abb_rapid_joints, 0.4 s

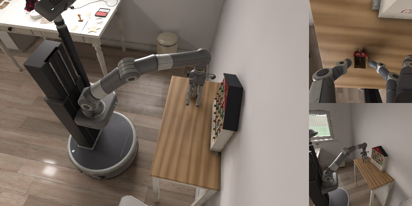R joints -5 40 30 61 -50 100 88, 679 232 57, 0 0 -100, 3 -100 0, 51, tips 0 -38 176, 30 123 159, 0 36 178, -30 125 157. Torso joints 463. Base. Camera 627 -616 1050, -14 56 -81, 97 24 -1
MoveAbsJ [-4.6,40.1,30.0,61.1,-49.9,100.3,88.1], vmax, fine, tool0;
g_MoveTo 50.7;
Set_thumb [0.0,-38.2,176.0];
Set_index [30.3,123.0,158.6];
Set_middle [0.0,35.9,178.1];
Set_ring [-30.3,124.7,156.9];
Set_torso [463.4];
Set_base [0.0,0.0,0.0];

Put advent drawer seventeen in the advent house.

MoveAbsJ [-4.1,40.3,30.1,63.4,-48.7,97.0,90.0], vmax, fine, tool0;
g_MoveTo 40.2;
Set_thumb [0.0,-33.2,176.0];
Set_index [30.3,125.5,156.2];
Set_middle [0.0,30.9,178.1];
Set_ring [-30.3,124.8,156.7];
Set_base [-0.1,0.0,0.0];
